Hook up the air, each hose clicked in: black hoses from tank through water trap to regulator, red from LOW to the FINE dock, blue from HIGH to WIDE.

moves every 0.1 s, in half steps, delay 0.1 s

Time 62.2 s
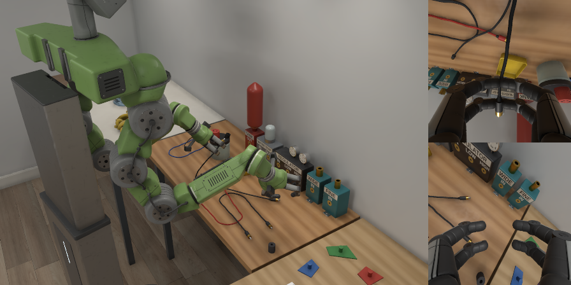C530 R553724543551578536585461464040t518472631i518528631m482528631r482472631e450697503 L497722618559578521451513586000t519507629i518494630m482489629r482511628e392700581

R489568530475452477500
R485556542475448477500
R483540550476446479500
R481520559477446477500
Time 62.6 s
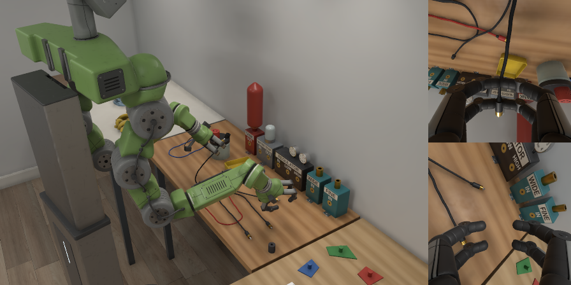C530 R551738551550577541583444504040t518472631i518528631m482528631r482472631e447700502 L497722618559578521451513586000t519507629i518494630m482489629r482511628e392700581

R479508565479448478500
R479500568478448480500
R479500568476446481500
R482500565473448486500
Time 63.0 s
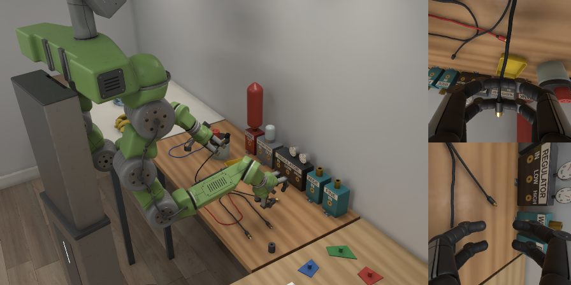C530 R547740565545576546564436544040t518472631i518528631m482528631r482472631e449700503 L497722618559578521451513586000t519507629i518494630m482489629r482511628e392700581

R483504560467450494500
R486508550461454505500
R492512539456460514500
R496512530453464521500
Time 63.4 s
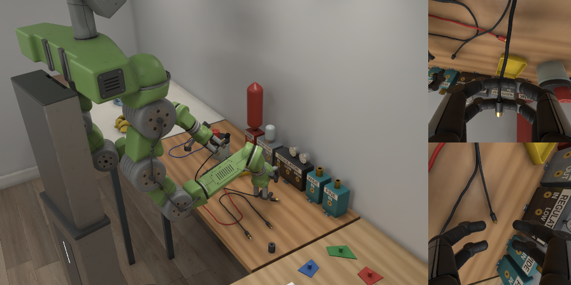C530 R543742577531587539540451578040t518472631i518528631m482528631r482472631e459700509 L497722618559578521451513586000t519507629i518494630m482489629r482511628e392700581

R496514525452468526500
R496518518457476525500
R499526512464482523500
R498530506474490520500
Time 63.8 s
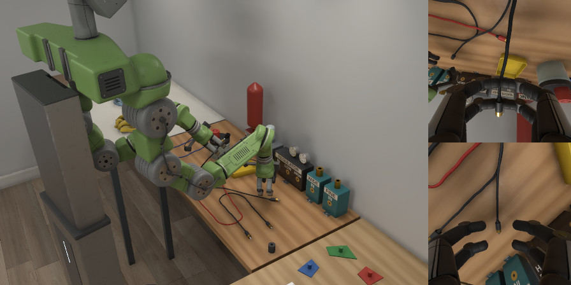C530 R542747581509599511527487595040t518472631i518528631m482528631r482472631e476693524 L497722618559578521451513586000t519507629i518494630m482489629r482511628e392700581

R499526502483496515500
R498516499491498508500
R498504499
hold
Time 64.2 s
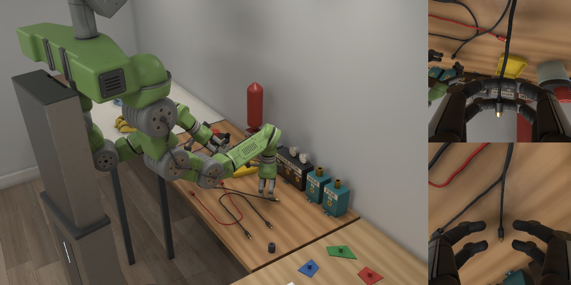C530 R542752582499600500523500597040t518472631i518528631m482528631r482472631e484688531 L497722618559578521451513586000t519507629i518494630m482489629r482511628e391700581

hold
hold
hold
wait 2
R500514500t500506500i500495500m500495500r500505500
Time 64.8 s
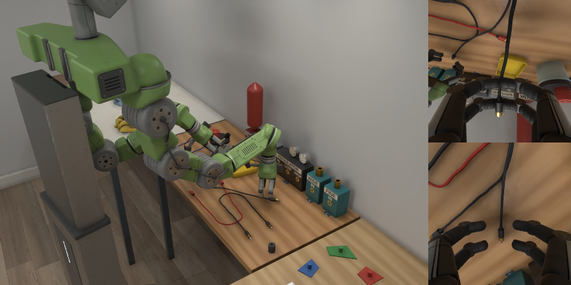C530 R542752582500600500523500597040t518472631i518528631m482528631r482472631e484688531 L497722618559578521451513586000t519507629i518494630m482489629r482511628e392700581

R502528501
R502536501500500497500t500505500i500495500m500495500r500505500
R502538501i500496500m500496500r500504500
R500536500t500501500
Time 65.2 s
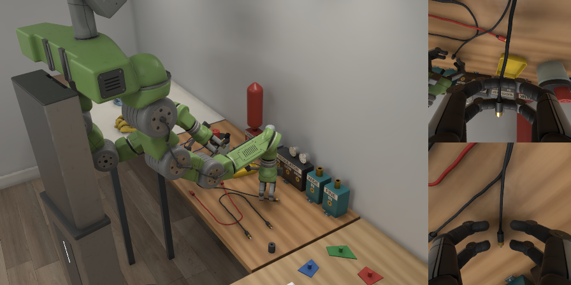C530 R543757582500600500524500597030t518478631i518524631m482523631r482477630e484689532 L497722618559578521451513586000t519507629i518494630m482489629r482511628e392700581

R500530500t500499499i500497499m500497499r500503499
R501516498t500505497i500488495m500489495r500511495
Rt500500499i500497499m500498499r500502499
Rt500504500i500496499m500496499r500504499
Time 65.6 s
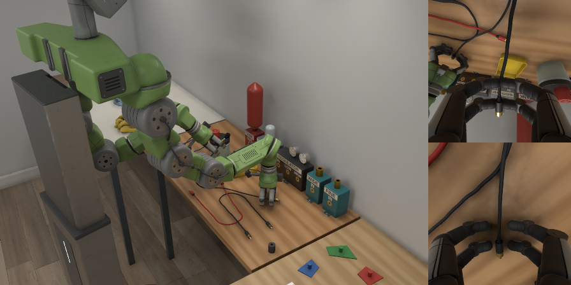C530 R543763582501600500524500597023t518479629i518518629m482518629r482482629e485689532 L497722618559578521451513586000t519507629i518494630m482489629r482511628e392700581

Rt500499503i500506503m500506503r500494503
Rt500498502i500505502
Rt500497502
Ri500503501
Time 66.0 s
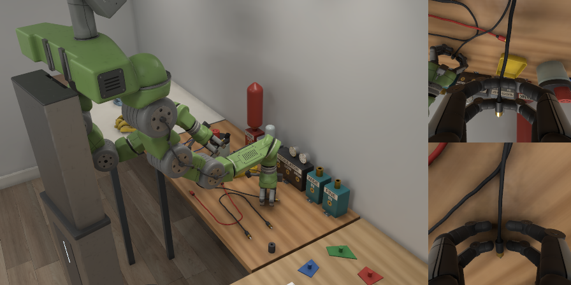C530 R543763582501600500524500597021t518481630i518518630m482519630r482481630e485689532 L497722618559578521451513586000t519507629i518494630m482489629r482511628e392700581

hold
Rt500503501i500499500m500498500r500502500
Rt500506500i500496500m500495500r500505500
Rt500505500i500495500
Rt500503500i500495500m500495500r500505500
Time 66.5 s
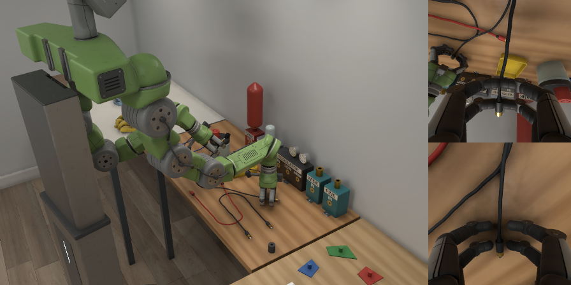C530 R543763582501600500524500597017t518484630i518518630m482517630r482483630e485689532 L497722618559578521451513586000t519507629i518494630m482489629r482511628e392700581

Rt500502500i500496500m500495500r500505500
Ri500496500m500495500r500505500
Rt500503500i500496500m500500501r500500501
Rt500503501i500496501m500501500r500499500
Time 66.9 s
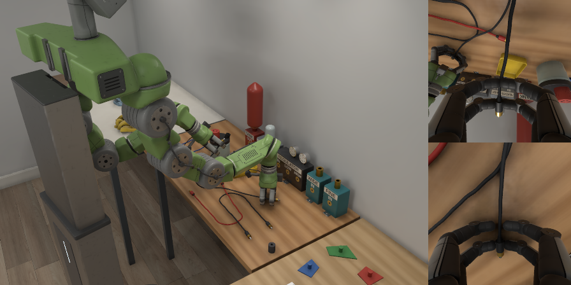C530 R543763582501600500524500597010t518487630i518513630m482513631r482486631e485689532 L497722618559578521451513586000t519507629i518494630m482489629r482511628e392700581

Rt500504501i500496501
Rt500504500i500495500
Rt500504500i500495500
Rt500504500i500495500
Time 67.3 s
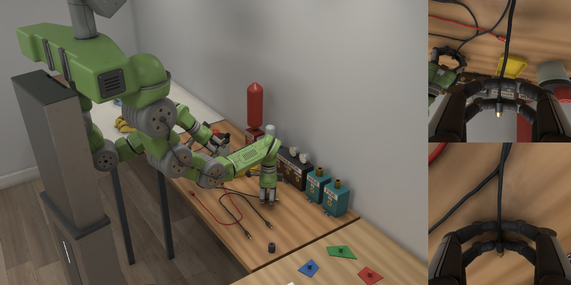C530 R543763582501600500524500597002t518491631i518509631m482515631r482485631e485689532 L497722618559578521451513586000t519507629i518494630m482489629r482511628e392700581

Rt500502498i500495497m500495498r500505498
Rt500511492i500482487m500481489r500519489
Rt500519484i500471475m500471478r500529478
Rt500522482i500468471m500469473r500531474
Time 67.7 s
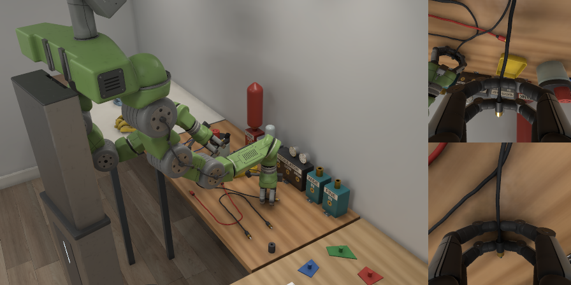C530 R543763582501600500524500597000t518492630i518508630m482512630r482489629e485689532 L497722618559578521451513586000t519507629i518494630m482489629r482511628e392700581

Rt500521484m500469475r500529476
R498490499t500520485i500470474r500529477
R498480499
R497470500
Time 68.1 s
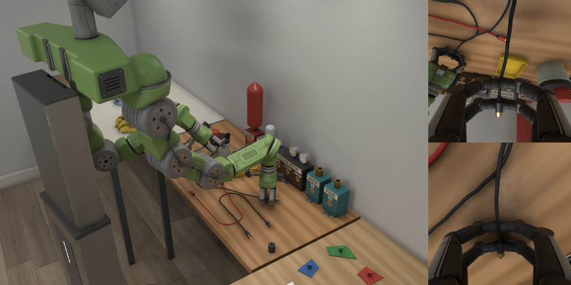C530 R543762582501600500524500597000t519493628i518507629m482512629r482489628e485689532 L497722618559578521451513586000t519507629i518494630m482489629r482511628e392700581

R497466500
R500468500
R498474499
R498484499
